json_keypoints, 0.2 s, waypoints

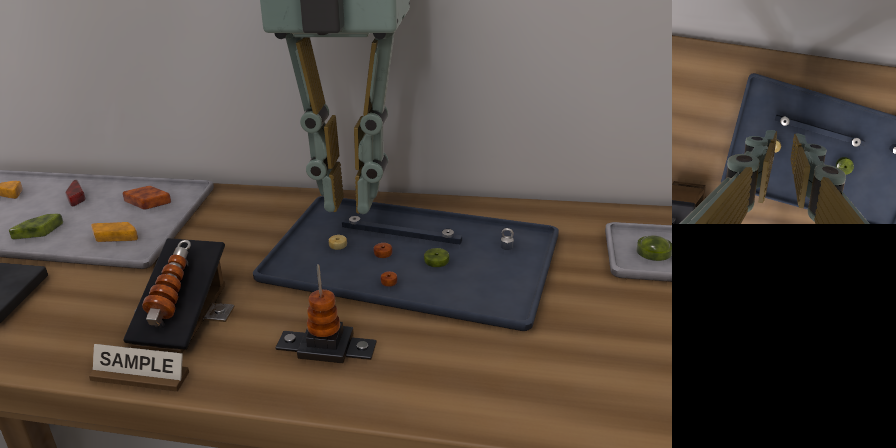R 766 -367 917, -2 0 -100, 0 -100 0, 20. Camera 129 -532 1256, 83 24 -50, 23 -97 -7
{"arm": {"points": [768.5, -367.4, 1037.2, 766.4, -347.1, 917.2, 766.3, -387.2, 917.1]}}

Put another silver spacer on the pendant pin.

{"arm": {"points": [786.1, -365.3, 1026.2, 786.1, -345.4, 906.2, 786.1, -385.4, 906.2]}}
